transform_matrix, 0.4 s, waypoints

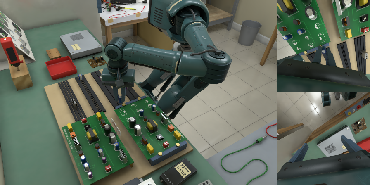R 401 -229 208, 0 0 -100, 0 100 0, 110. L 348 418 94, 0 0 -100, 97 -24 0, 15. Base. Camera 371 1035 656, -12 -74 -66, -99 15 0
right matrix: -1.000 0.000 0.000 0.401 0.000 1.000 0.001 -0.229 0.000 0.001 -1.000 0.208; gripper: 0.110
left matrix: 0.237 0.972 -0.001 0.348 0.972 -0.237 0.003 0.418 0.003 -0.002 -1.000 0.094; gripper: 0.015
base: 0.000 0.000 0.000

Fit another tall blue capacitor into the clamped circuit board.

left matrix: -0.278 0.961 -0.006 0.330 0.961 0.278 -0.001 0.479 0.000 -0.006 -1.000 0.086; gripper: 0.000
